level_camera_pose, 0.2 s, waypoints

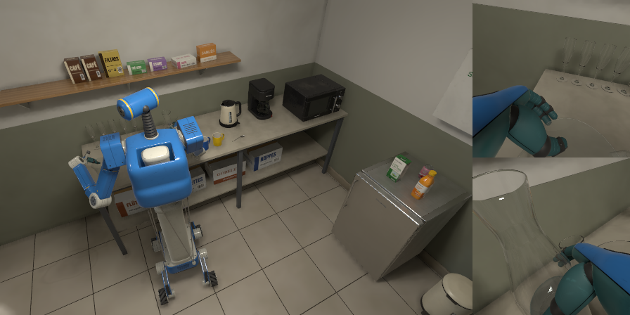R -578 1341 1925, -83 44 35, 39 0 92, 96, tips 16 -22 118, 21 114 119, 4 115 120. L -1008 1309 1436, 48 70 53, 82 -16 -55, 33, tips 15 -23 124, 21 -71 125, 4 -71 125. Base. Camera 1433, 1 66 75, 100 -1 0
R355835731417544535539500592096t500500500i500500500m500500500 L248827609548570553582484445033t500500500i500500500m500500500 B500500500

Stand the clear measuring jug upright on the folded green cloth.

Rt499500500i500496503m500495503 L248827609548570553582484445023t500494500i500505500m500505500
